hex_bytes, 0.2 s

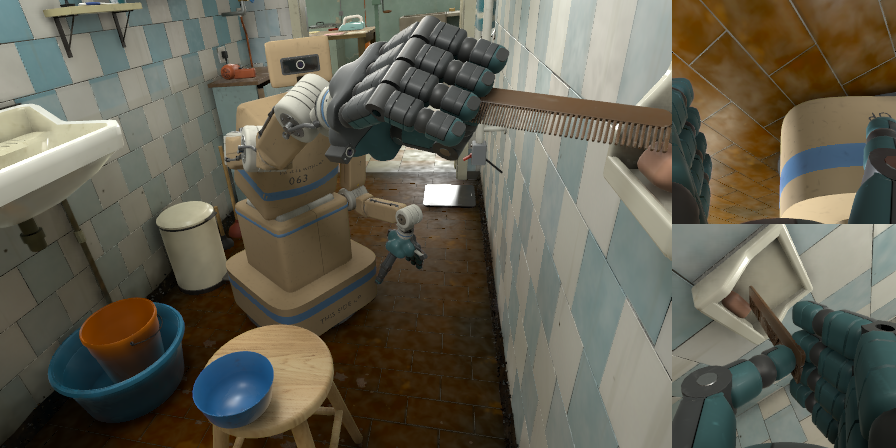R 116 105 404, 64 -11 -76, -50 -81 -30, 0, tips 0 -3 172, 43 18 184, 14 18 184, -14 18 184, -43 18 184. L 147 965 1382, -17 96 20, -76 0 -65, 156, tips 0 97 180, 43 -93 183, 14 -93 183, -14 -93 183, -43 -93 183. Camera 1142, -5 47 88, 100 10 0

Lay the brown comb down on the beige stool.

8227F27FE7DD81478BFF6800800800800800800800800800800800800800800800800800800800800800000800800800800800800800800800800800800800800800
